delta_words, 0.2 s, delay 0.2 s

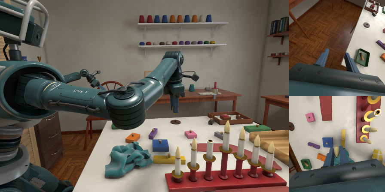R 124 185 620, 8 98 20, 16 19 -97, 17. L -343 194 1256, 66 71 24, 32 2 -95, 50. Base. Camera 1206, -1 20 98, 100 3 0

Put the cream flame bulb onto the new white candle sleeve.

R right 64 up 1 near 79 tipnear 7 tipleft 3 close 3 B500500500
